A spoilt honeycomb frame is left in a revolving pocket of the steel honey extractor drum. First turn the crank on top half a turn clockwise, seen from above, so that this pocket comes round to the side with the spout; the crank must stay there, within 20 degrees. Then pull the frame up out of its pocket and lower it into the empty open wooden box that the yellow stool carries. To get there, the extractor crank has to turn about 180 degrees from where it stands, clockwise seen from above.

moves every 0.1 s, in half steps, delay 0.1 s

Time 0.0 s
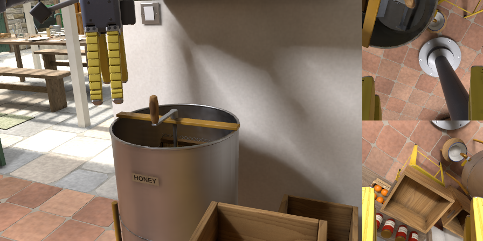C520 R466541396500600500492500600110e445493314 L442527499500600500508500400110e423482582

hold
R501502508500504502500 L494500509
R502508521499510504493 L484500522
R503514539501518508500 L470500541
R503518553500526512488 L457500559
R505520566502530514500 L451500569
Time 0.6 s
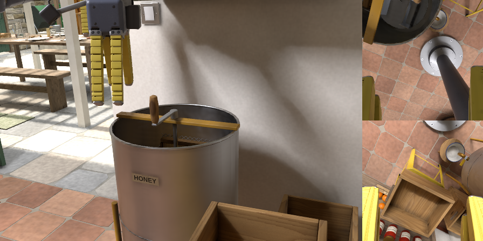C520 R467544404494600500506500600098e451496321 L436527507500600500508500400110e414482590

R504522570503532517495 L449500570
R504524568503534517500 L457500559
R504524570503534515495 L468500543
R506522570506534513500 L481500525
R506522570508534514494
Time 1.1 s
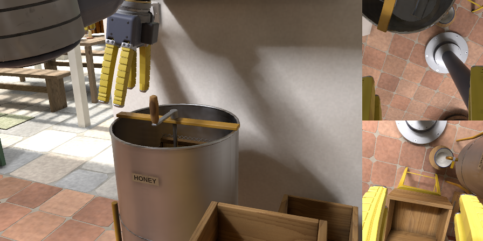C520 R468550424480598508537500593089e461506336 L426527521500600499508499400110e398483601

R504524570508532514500
R504524570508532514495e515560543 L500500500
R506522570510534514500
R506524570512534512494
R506524568512534510500
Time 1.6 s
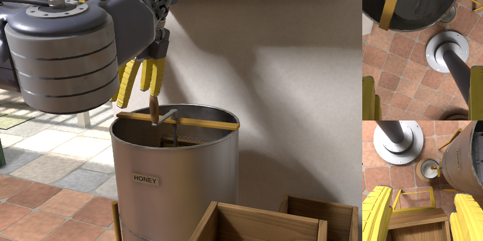C520 R470556443472593523564501576073e465521348 L426527521500600500508500400110e398483602

R506522570512534510494
R506522570512532510500
R506522570513534508494
R506522570515534507500
R506522570515534507495e486570534
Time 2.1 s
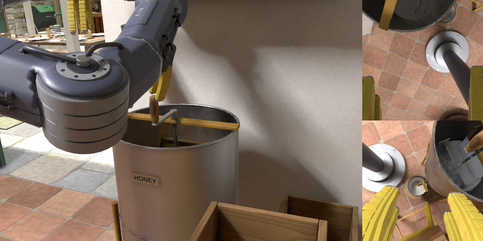C520 R471562463474587542585500552063e465537358 L426527521500600500508500400110e398483602

R506524568515534507500
R506524570515534505494
R508522570516532503500
R508522570518532503494
R506522568516534503500
